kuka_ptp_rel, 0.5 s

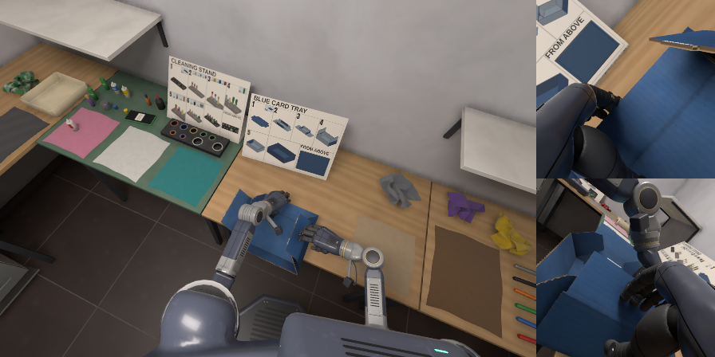R joints -74 -4 70 96 67 -73 -77, 394 -12 79, 14 47 -87, 24 84 49, 50, tips 15 14 124, 21 77 125, 4 80 125, -12 80 122, -27 83 109. L joints 40 12 -48 86 31 -50 -30, 527 118 25, 17 -10 -98, -84 50 -20, 96, tips 15 11 123, 21 -105 125, 4 -105 125, -13 -105 121, -28 -103 103. Torso joints 600. Base. Camera 96 121 1004, 50 7 -86, 22 -98 5

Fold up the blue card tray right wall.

R: PTP_REL {A1 16.29, A2 -21.64, A3 -29.94, A4 9.48, A5 22.67, A6 31.16, A7 -5.63}
R: GRIP(61.4)
R: SET_thumb({thumb_x -0.1, thumb_y -6.8, thumb_z -0.4})
R: SET_index({index_x -0.1, index_y 11.8, index_z 0.7})
R: SET_middle({middle_x 0.0, middle_y 6.3, middle_z 0.6})
R: SET_ring({ring_x -0.1, ring_y 6.3, ring_z 0.0})
R: SET_little({little_x -0.2, little_y 5.6, little_z 0.6})
L: GRIP(95.9)
L: SET_thumb({thumb_x 0.6, thumb_y -1.3, thumb_z 0.3})
L: SET_index({index_x 1.1, index_y 1.4, index_z 0.8})
